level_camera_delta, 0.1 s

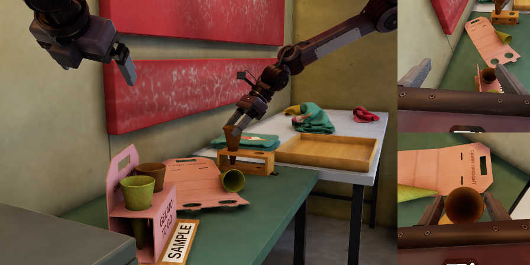R 95 213 1109, -65 74 -16, -24 0 97, 69. L -169 14 631, 7 54 84, 95 23 -22, 110. Base. Camera 334, 0 19 98, 100 1 0

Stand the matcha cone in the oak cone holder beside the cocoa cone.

R506492502500500500500 L500500500500500500500
